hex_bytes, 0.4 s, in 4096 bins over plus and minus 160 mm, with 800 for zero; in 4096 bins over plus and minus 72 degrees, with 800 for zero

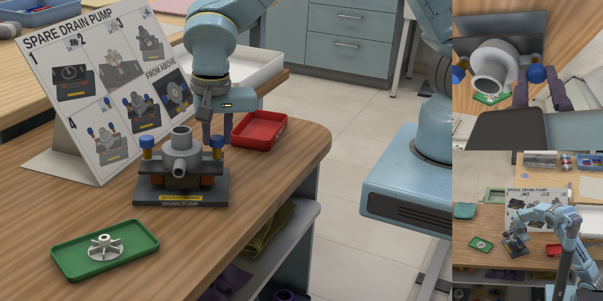R -26 438 902, -2 100 1, 99 2 15, 25. Camera 547, 0 46 89, 100 -1 0

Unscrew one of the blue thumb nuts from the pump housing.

7968257FD7FD7EB2F3FFA
